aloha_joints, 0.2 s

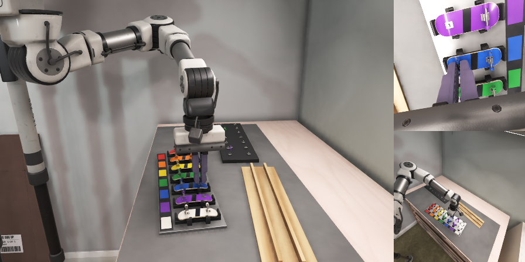R joints -42 101 104 128 90 72 5, 594 -128 51, 0 -1 -100, -100 0 0, 5. Torso joints 608. Base. Camera 500 -749 375, 13 94 -31, 99 -15 -2
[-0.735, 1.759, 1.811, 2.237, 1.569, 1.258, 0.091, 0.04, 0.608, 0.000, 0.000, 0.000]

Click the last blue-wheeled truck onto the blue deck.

[-0.735, 1.759, 1.811, 2.236, 1.569, 1.258, 0.091, 0.00, 0.608, 0.000, 0.000, 0.000]
